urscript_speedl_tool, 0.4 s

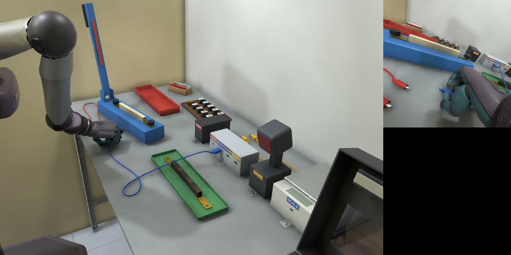R -294 581 1017, 10 92 37, 90 -24 37, 8, tips 17 31 106, 18 63 108, 7 44 74, -10 40 66, -22 39 60. Base. Camera 583, 0 46 89, 100 0 0

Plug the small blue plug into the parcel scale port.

speedl(in_tool([-0.001, 0.002, 0.002, 0.00, 0.00, 0.00]), a=5)
rq_move(254)
set_thumb([0.000, 0.010, 0.000])
set_index([0.004, -0.019, 0.000])
set_middle([0.000, 0.000, 0.000])
set_ring([0.000, 0.000, 0.000])
set_little([0.000, 0.000, 0.000])
set_base([0.000, 0.000, 0.000])
